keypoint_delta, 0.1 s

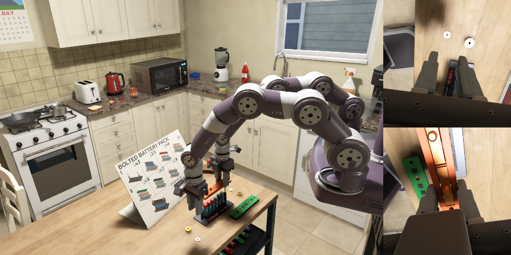R 97 696 990, 1 100 0, -69 1 72, 32. L -22 676 801, 1 100 0, -69 1 72, 29. Base. Camera 831, -2 40 92, 100 5 0

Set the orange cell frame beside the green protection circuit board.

R537506502494500505506499493 L501500500499499500499499500 B500500500
